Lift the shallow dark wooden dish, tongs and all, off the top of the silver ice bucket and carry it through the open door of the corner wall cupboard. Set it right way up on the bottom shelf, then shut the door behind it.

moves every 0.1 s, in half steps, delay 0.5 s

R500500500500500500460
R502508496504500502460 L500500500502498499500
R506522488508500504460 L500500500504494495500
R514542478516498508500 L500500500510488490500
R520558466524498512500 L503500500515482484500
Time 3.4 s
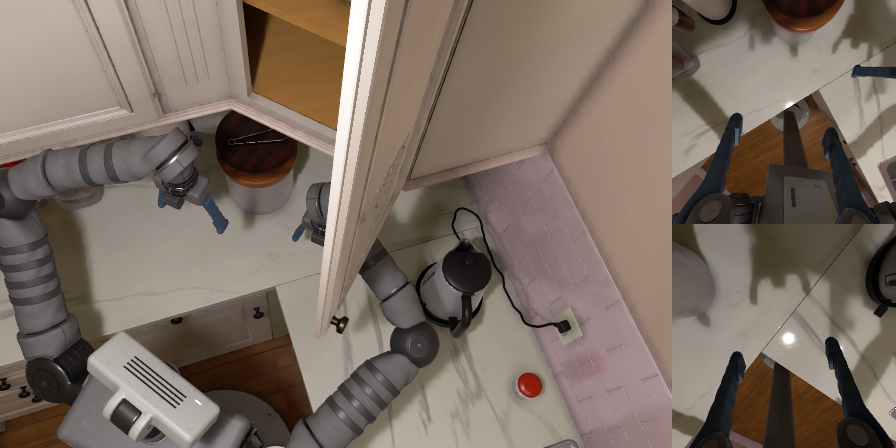C567 R513861389500600500591500459124e558817321 L443814388500600500591500459124e364776380

R524558455531498519460 L503500500519476479500
R529544444536500523460 L503500500521472475500
R531514438540502525460 L501500502523468474500
R533482434542506527460 L500500503524468472500
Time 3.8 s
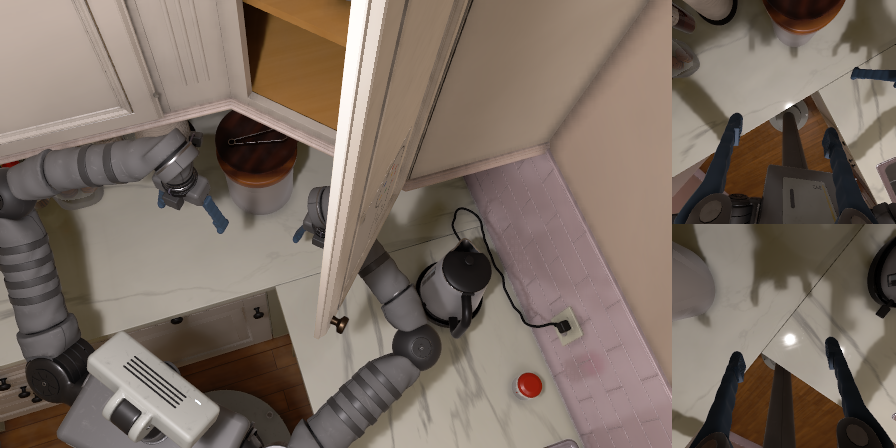C567 R513862388499600502591501459124e559818320 L443814388501600501592499460124e364776380

R536446434542508527460e551550349 L500500503526468471500
R538414433539508526461 L498500501525468470500
R537392436536508526500 L496498501525468470500
R537378439532510524500 L494498502522468469500
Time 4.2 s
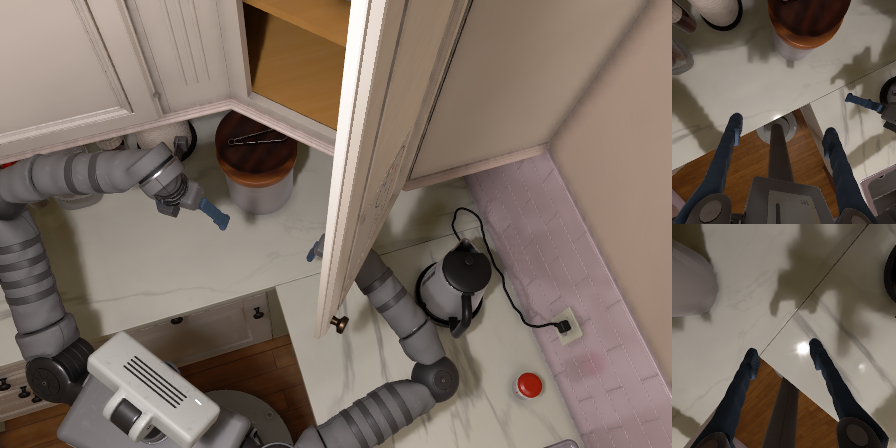C567 R518871381489597520591518462068e570832307 L443814388512598513596492473124e358779381

R535372443531508522500 L492498503522470469500
R534368445529508519500 L491500504521470468500
R533366446527508517500 L488502507521472465500
R531366448527506517500 L486502508520474463500
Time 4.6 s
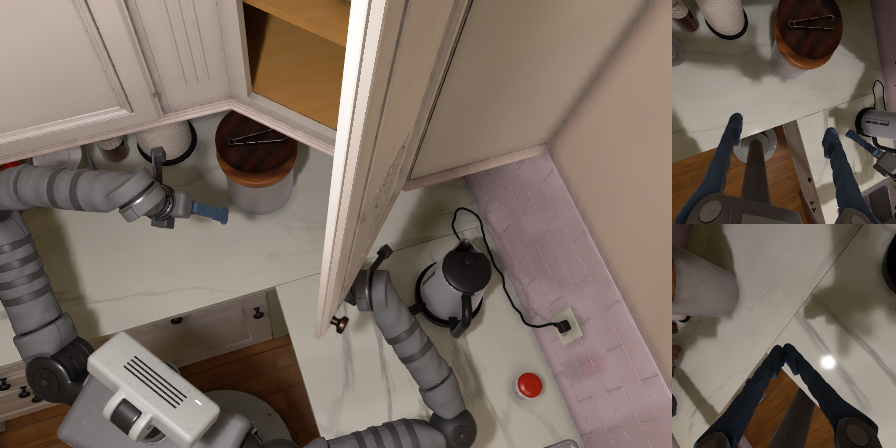C567 R523863370477588542585539465000e580841283 L443814388524592530597479488124e351783381

R528364447527506517500 L480510517515476459500
R527364448527504517500 L478518528511478457500
R524362448529504516500 L479534545504480455500
R520362449529502516500 L481550563499484454500
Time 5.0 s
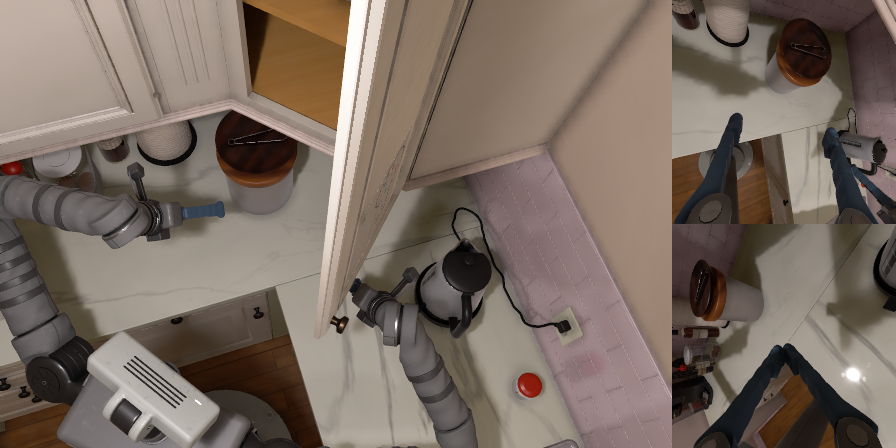C567 R529842361470576558578555469000e583839263 L442814389533583546593463501124e345786380

R512360449532500516500 L489566580494484455500
R504360450530498518500 L495578595490484455500
R491366454530496518500 L503586602488482457500
R482376459529494519500 L508588606488480457500
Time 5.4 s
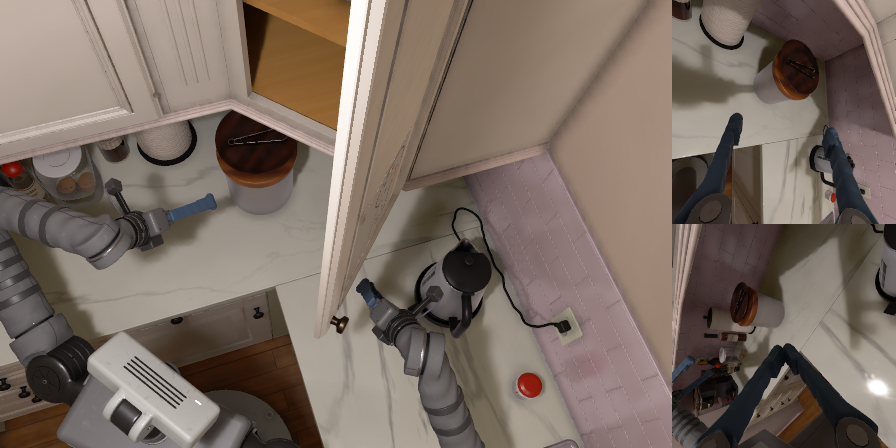C567 R533823353466565568572565475000e582834250 L439815391542571557583445508124e336793379

R474396467525494517500 L511584601488480459500
R475422476518494514500 L513576592487480462500
R481450487511496509500 L511562573489484468500
L509544553492488476500
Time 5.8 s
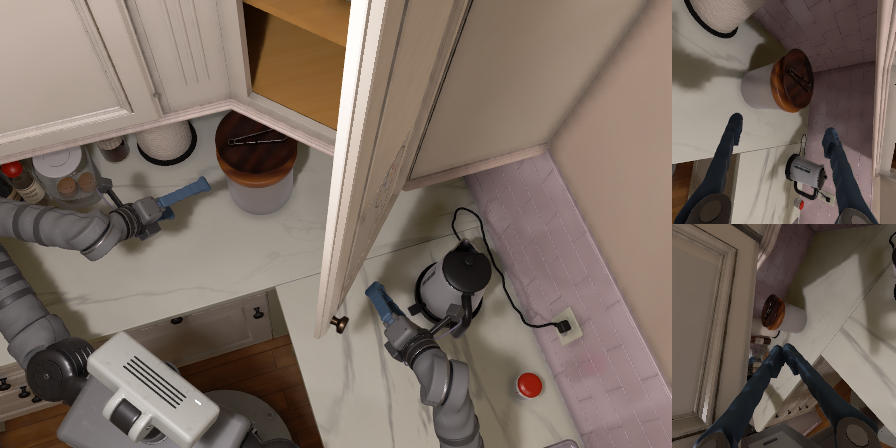C567 R536801345461549578565574486000e581831243 L437824403553560560565426516124e324810379

L504528532495492484500
hold
R500500500
hold
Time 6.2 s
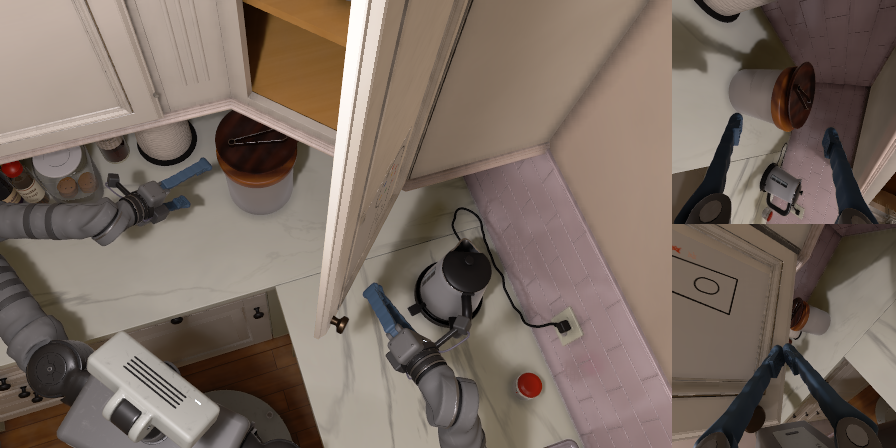C567 R532782339455533583558581499000e581830243 L439839421560551562542414530124e319824377

hold
L509506509498500501460
L518514514497500502460
L532526526495500504460
